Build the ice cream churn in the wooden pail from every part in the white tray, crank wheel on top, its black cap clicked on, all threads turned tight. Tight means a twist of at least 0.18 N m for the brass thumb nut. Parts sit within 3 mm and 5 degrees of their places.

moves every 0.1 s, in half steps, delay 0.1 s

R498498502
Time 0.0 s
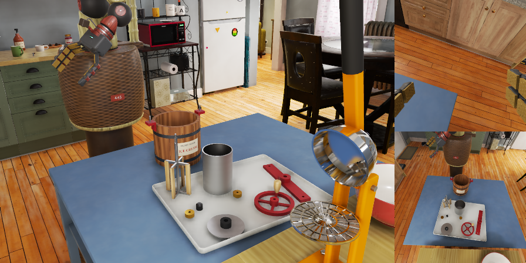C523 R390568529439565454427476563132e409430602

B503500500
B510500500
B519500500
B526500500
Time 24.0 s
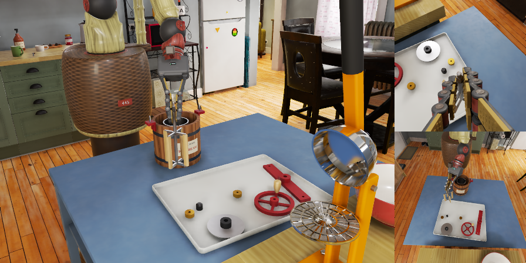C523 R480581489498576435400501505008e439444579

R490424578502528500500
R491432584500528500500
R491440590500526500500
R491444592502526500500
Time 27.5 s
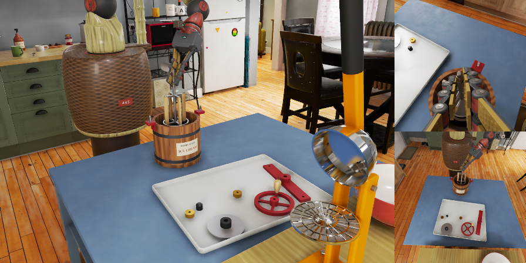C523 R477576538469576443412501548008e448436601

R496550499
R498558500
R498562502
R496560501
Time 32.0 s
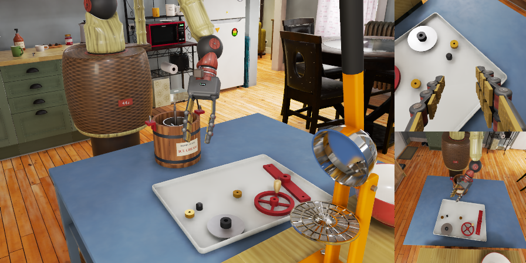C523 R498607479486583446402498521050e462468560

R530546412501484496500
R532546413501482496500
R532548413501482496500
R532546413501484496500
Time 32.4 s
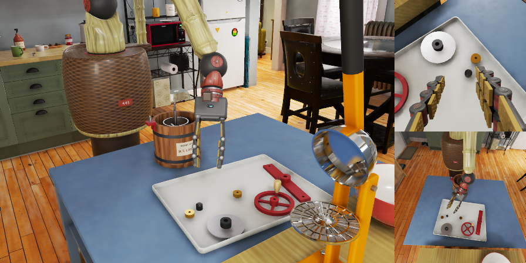C523 R506618459494584446400499510049e464483548

R532546417500486498500
R528540424498488498500
R522530443
R514518462
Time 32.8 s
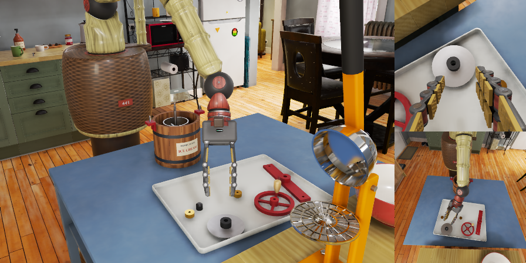C523 R512628442499585447400499501050e465498539

R506506483498498498500
hold
hold
hold
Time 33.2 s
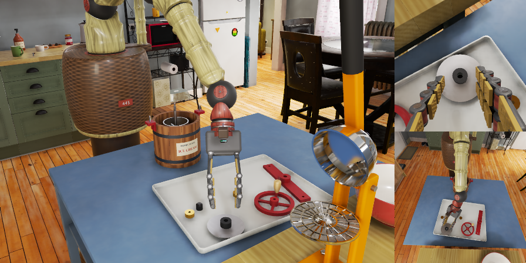C523 R514630438500585447400500500050e465501538

R498504489
R499512477
R497520477
R497524485
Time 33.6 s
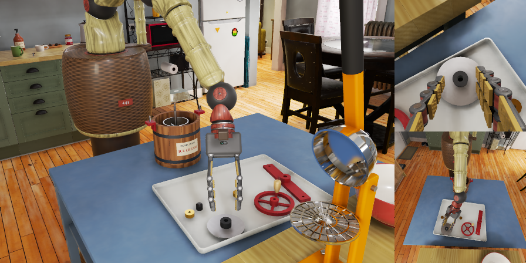C523 R514632435500585447400500500050e464507536

R496522497
R495514503
R495504503
R495500503
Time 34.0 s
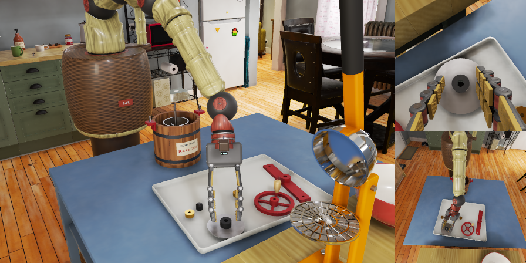C523 R514637433500585447400500500049e464511535

hold
R498496502500500500467
R498496502
hold
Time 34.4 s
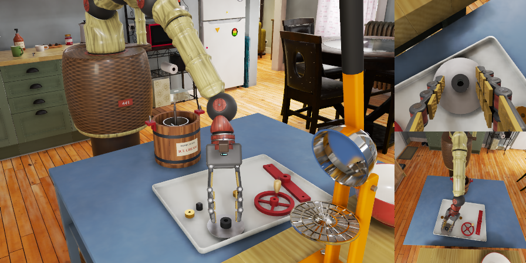C523 R514637433500585447400500500050e465511535

hold
hold
hold
hold
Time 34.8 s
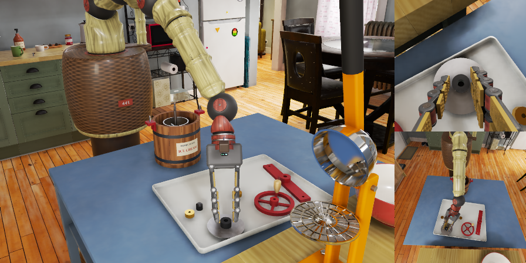C523 R514637433500585447400500500028e465511535

hold
hold
hold
hold
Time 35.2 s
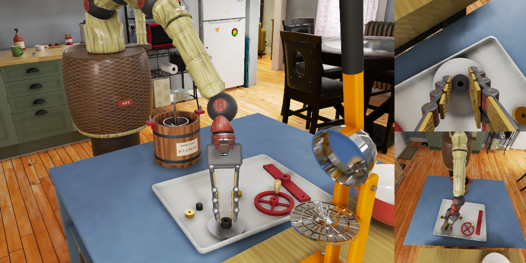C523 R514637433500585447400500500027e465511535

hold
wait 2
R493494503
hold
hold
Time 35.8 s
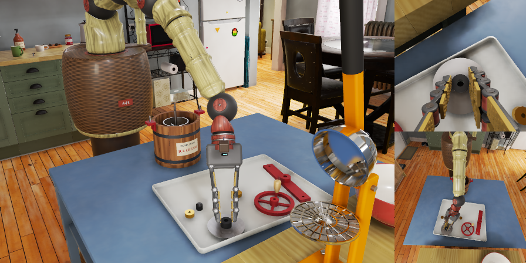C523 R514637433500585447400500500027e464511535

hold
R495476505
R494454511
R488432528
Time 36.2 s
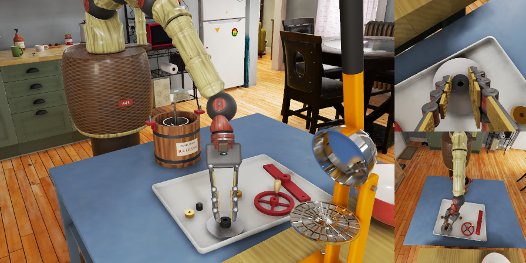C523 R514635434500585447400500500027e464506536

R480424549500498500500
R472422566500494500500
R468426575502492500500
R467434579502492500500
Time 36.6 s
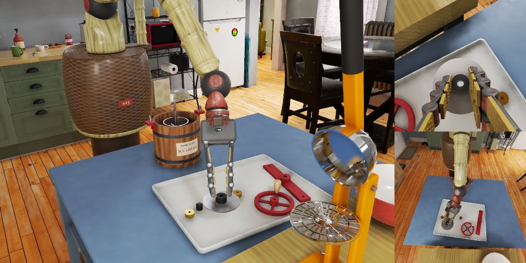C523 R510620445503584446400501496027e461484543

R467438581502494502500
R466442583502494502500
R466442585502492500500
R464444586502492500500
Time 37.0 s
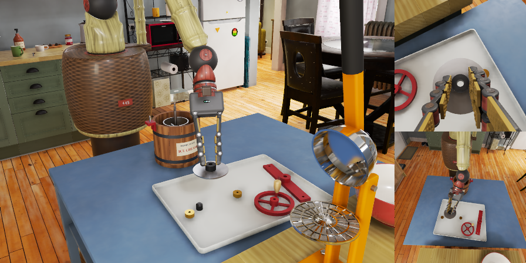C523 R504607462506584446400501491027e455466554

R463446588500492500500
R463450590500492500500
R463454590502492502500
R465456591502494502500
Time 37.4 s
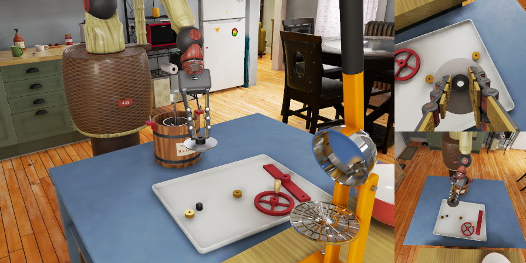C523 R496594483509584447401501484027e447453568

R465460591502494500500
R462462592502492500500
R462464594502492500500
R462466594502492500500
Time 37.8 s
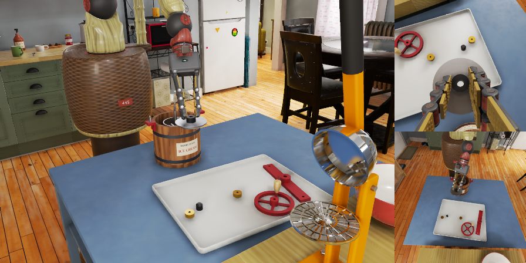C523 R490587501512584447402501479027e437443584

R462472596502492500500
R462478596502492502500
R462486596502492502500
R462496592502494500500
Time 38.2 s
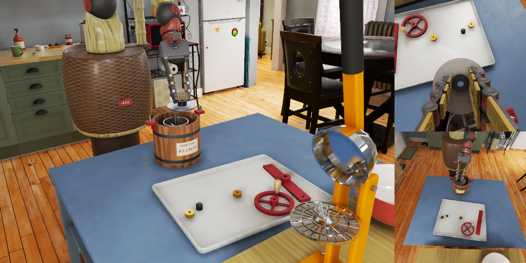C523 R482582522515584448404500473027e427437598

R466504585502496500500
R472510564
R481510541
R492506519
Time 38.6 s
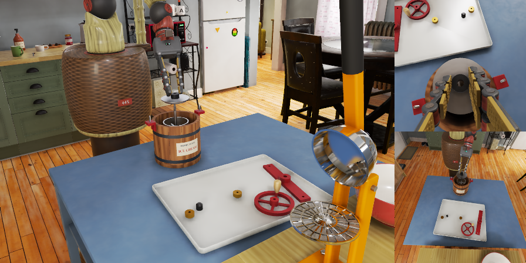C523 R476583538516584449404500470027e421437606

R497500505
hold
hold
R496504499
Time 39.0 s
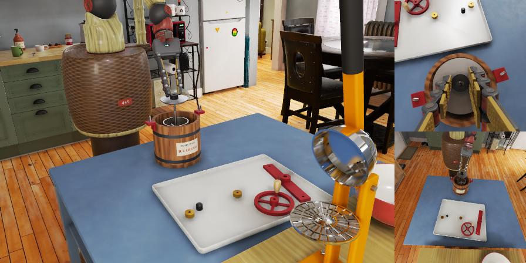C523 R476584539516585449404500471027e421437607

R496512497498498498500
R496518497
R496518499
R498518500
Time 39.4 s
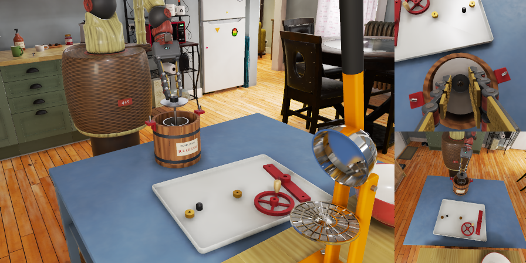C523 R476588538517584449405501470027e421441606

R498516500
hold
hold
hold
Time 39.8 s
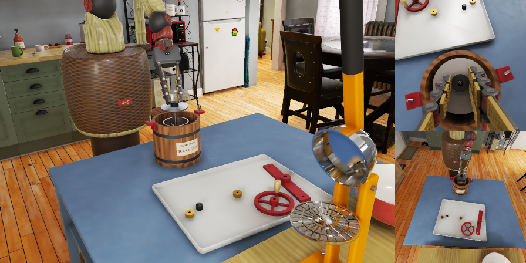C523 R476591538517584449405501470027e421443606

R496498501
R498500502
R498508502
R498518500
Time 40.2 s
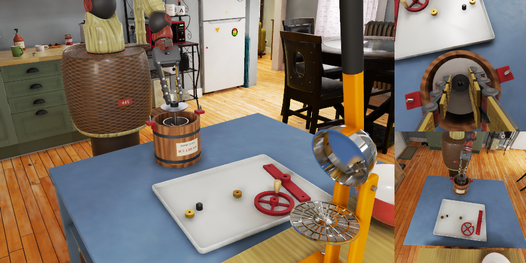C523 R476591538517584449405501470027e422444606

R498528500
R498532502
R497532504e519528488
R498530502e526522483
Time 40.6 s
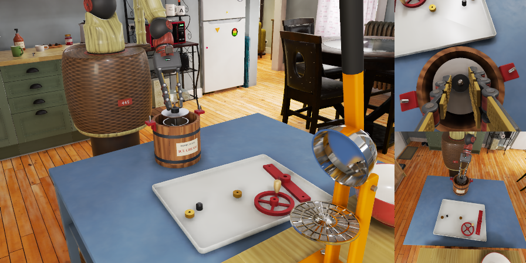C523 R476598538517584449405501470027e424450604

R498524502500500500500e522518484
R495518503
R493514505
R491516506e512514492
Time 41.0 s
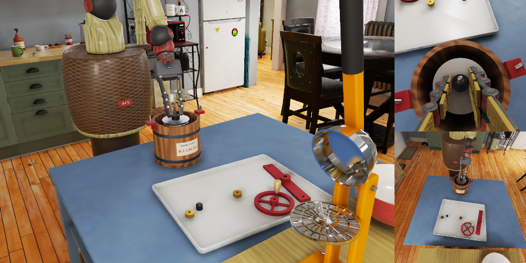C523 R476604538516584449405500470027e426453602

R490522508e519514488
R490524510
R488526510
hold
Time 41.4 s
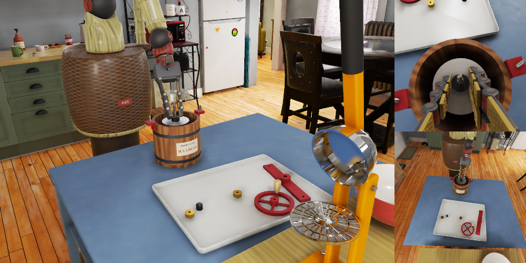C523 R476605539518583447405501470027e427454602

hold
R491514504
R493506503
R496500499
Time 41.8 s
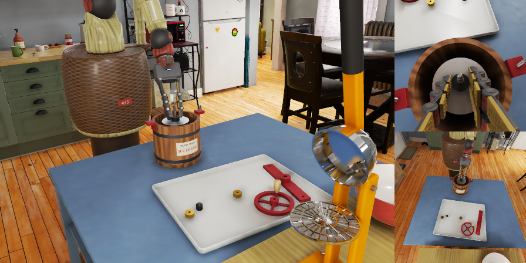C523 R476605539517584448405500469027e428453601

R498496498502502500511
R498494498
hold
hold
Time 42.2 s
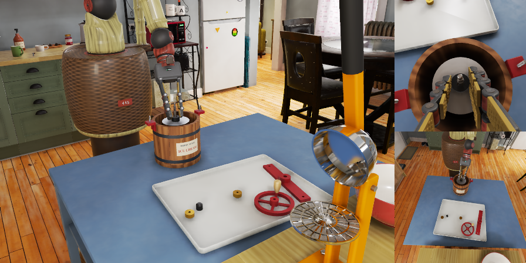C523 R476605538516584449405500470027e429453601

hold
hold
hold
hold
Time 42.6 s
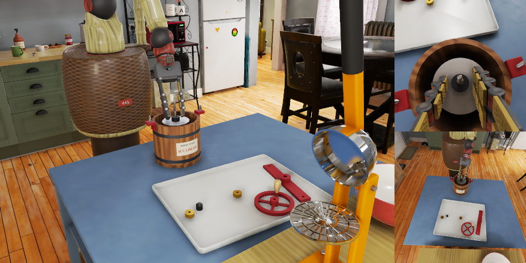C523 R476605538516584449405500470038e428453601

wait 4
R498498500
hold
hold
hold
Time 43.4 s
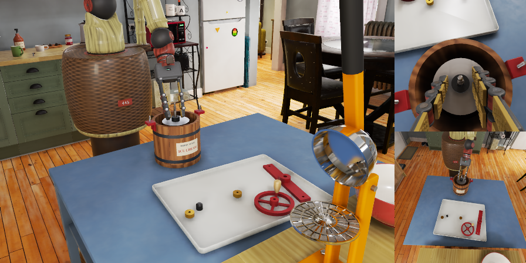C523 R476605538516584449405500470038e429453601

R496476501
R496452501
R498432500
R498428500500500500516
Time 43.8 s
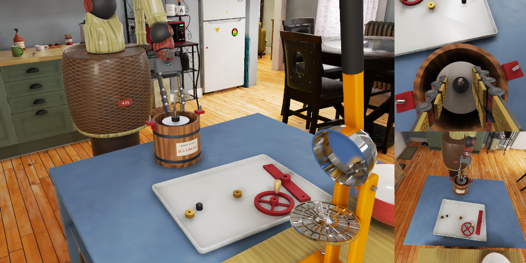C523 R476596538516584449405500470038e426446602

R500430498
R507442495
R530466482502500500500
R556492469502498500500
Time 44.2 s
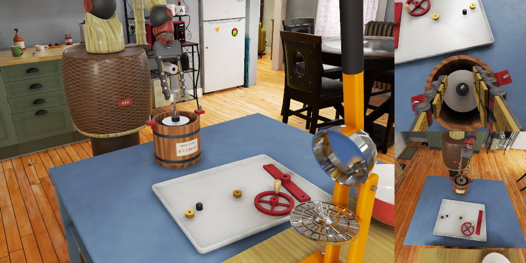C523 R479585537517584449405501470047e426436603

R576516459502496502500
R585532454502494502500
R585538452502492500500
R581540454502492498500
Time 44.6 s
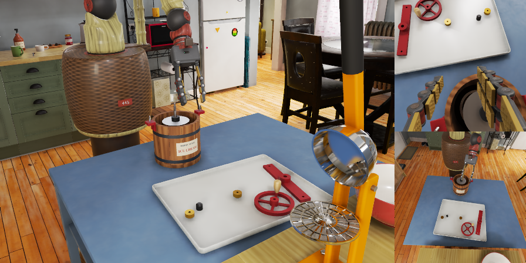C523 R500593525517586452406499466054e443442591

R581542456502492498500
R580544457502494498500
R583544456502494498500
R583546454502492500500
